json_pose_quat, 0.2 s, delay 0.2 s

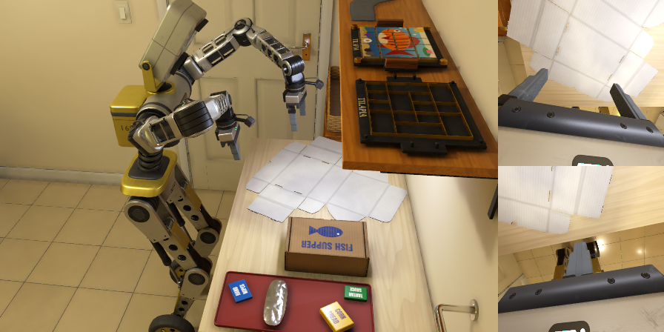R 309 -106 180, 21 -1 -98, -1 -100 1, 0. L 510 93 214, 11 -4 -99, -22 -98 1, 110. Base. Camera 541 -1401 1060, -12 81 -57, 99 12 -4
{"right": {"position": [0.309, -0.106, 0.180], "rotation": [0.005, 0.995, -0.006, 0.104], "gripper": 0.000}, "left": {"position": [0.510, 0.093, 0.214], "rotation": [0.012, 0.992, -0.109, 0.059], "gripper": 0.110}, "base": [0.000, 0.000, 0.000]}

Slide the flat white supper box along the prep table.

{"right": {"position": [0.280, -0.053, 0.094], "rotation": [0.002, 0.986, -0.010, 0.169]}, "left": {"position": [0.559, 0.081, 0.111], "rotation": [0.022, 0.979, -0.177, 0.102]}}
